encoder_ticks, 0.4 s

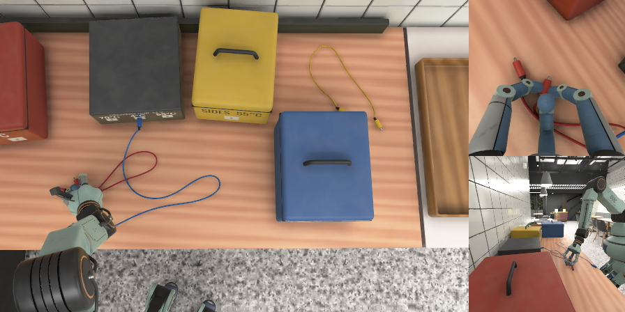R joints -39 43 121 -26 -33 101, 355 419 9, 29 63 -72, 83 -54 -13, 14, tips 0 -16 142, 3 8 141, 18 -11 95. Torso joints 280. Base. Camera 414 -34 1192, 17 6 -98, 41 -91 2
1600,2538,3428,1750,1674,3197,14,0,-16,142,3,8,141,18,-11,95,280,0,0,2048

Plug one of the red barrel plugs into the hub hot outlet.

1599,2543,3422,1756,1682,3193,0,0,-9,140,-4,5,137,18,-11,96,280,0,0,2048
